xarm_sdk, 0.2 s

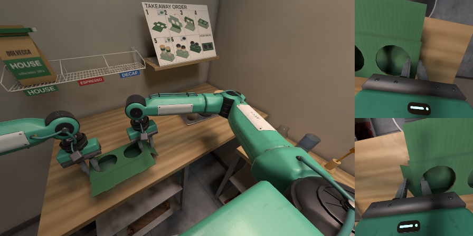R 509 -69 58, -7 -1 -100, -11 99 0, 34. L 491 143 61, -17 -1 -99, -8 100 0, 17. Base. Camera 132 -37 516, 70 -34 -63, -44 -90 0
right.set_servo_cartesian([509.0, -69.3, 58.4, -180.0, -4.0, -173.9])
right.set_gripper_position(259)
left.set_servo_cartesian([490.9, 142.9, 60.6, -179.9, -9.9, -175.5])
left.set_gripper_position(135)
base.move(0.0, 0.0, 0.0)

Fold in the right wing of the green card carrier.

right.set_servo_cartesian([509.3, -64.8, 57.5, -179.9, -4.0, -173.9])
right.set_gripper_position(187)
left.set_servo_cartesian([491.3, 144.7, 60.4, -180.0, -9.9, -175.2])
left.set_gripper_position(108)
base.move(0.0, -0.1, 0.0)
